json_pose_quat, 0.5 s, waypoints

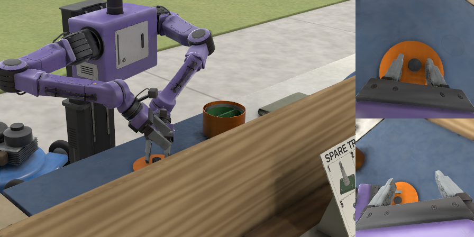R 527 -345 157, 59 41 -69, 58 -81 2, 94. L 453 -292 34, 36 -68 -64, -88 -47 -1, 52. Base. Camera 1401 -1577 902, -51 76 -41, 83 56 0
{"right": {"position": [0.527, -0.345, 0.157], "rotation": [0.112, -0.874, -0.286, -0.375], "gripper": 0.094}, "left": {"position": [0.453, -0.292, 0.034], "rotation": [0.216, 0.776, -0.468, 0.364], "gripper": 0.052}, "base": [0.000, 0.000, 0.000]}

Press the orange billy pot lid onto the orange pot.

{"left": {"position": [0.454, -0.294, 0.032], "gripper": 0.012}}
